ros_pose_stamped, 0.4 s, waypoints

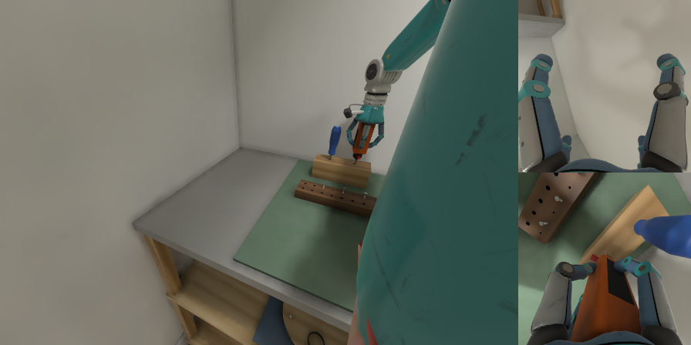R 201 -774 159, 2 -2 -100, 13 -99 2, 36, tips 0 -23 123, 27 0 123, 0 26 123, -23 0 122. L 400 352 232, 74 -67 -2, 49 57 -66, 126, tips 0 86 115, 86 0 115, 0 -86 115, -86 0 115. Base. Head -55 30. Camera 128 -74 400, 50 -71 -50, -82 -58 0
right_pose: {position: {x: 0.2009, y: -0.7740, z: 0.1593}, orientation: {x: 0.998, y: 0.064, z: 0.008, w: 0.008}}
right_gripper: {position: 0.0359}
right_thumb: {thumb_x: 0.0000, thumb_y: -0.0230, thumb_z: 0.1225}
right_index: {index_x: 0.0267, index_y: 0.0000, index_z: 0.1226}
right_middle: {middle_x: 0.0000, middle_y: 0.0263, middle_z: 0.1228}
right_ring: {ring_x: -0.0227, ring_y: 0.0000, ring_z: 0.1223}
left_pose: {position: {x: 0.3997, y: 0.3518, z: 0.2325}, orientation: {x: 0.005, y: 0.714, z: -0.465, w: 0.524}}
left_gripper: {position: 0.1261}
left_thumb: {thumb_x: 0.0000, thumb_y: 0.0863, thumb_z: 0.1149}
left_index: {index_x: 0.0858, index_y: 0.0000, index_z: 0.1150}
left_middle: {middle_x: 0.0000, middle_y: -0.0858, middle_z: 0.1152}
left_ring: {ring_x: -0.0862, ring_y: 0.0000, ring_z: 0.1147}
base: {forward: 0.0000, left: 0.0000, turn_left: 0.000}
head: {pan: -0.956, tilt: 0.522}

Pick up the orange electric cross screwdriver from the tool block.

right_pose: {position: {x: 0.2006, y: -0.7734, z: 0.1872}, orientation: {x: 0.998, y: 0.064, z: 0.008, w: 0.009}}
right_gripper: {position: 0.0209}
right_thumb: {thumb_x: 0.0000, thumb_y: 0.0142, thumb_z: 0.0933}
right_index: {index_x: -0.0224, index_y: 0.0000, index_z: 0.0775}
right_middle: {middle_x: 0.0000, middle_y: -0.0222, middle_z: 0.0763}
right_ring: {ring_x: 0.0233, ring_y: 0.0000, ring_z: 0.0763}
left_pose: {position: {x: 0.3996, y: 0.3519, z: 0.2325}, orientation: {x: 0.005, y: 0.714, z: -0.465, w: 0.524}}
left_thumb: {thumb_x: 0.0000, thumb_y: 0.0862, thumb_z: 0.1149}
left_index: {index_x: 0.0855, index_y: 0.0000, index_z: 0.1150}
left_middle: {middle_x: 0.0000, middle_y: -0.0861, middle_z: 0.1152}
left_ring: {ring_x: -0.0862, ring_y: 0.0000, ring_z: 0.1152}
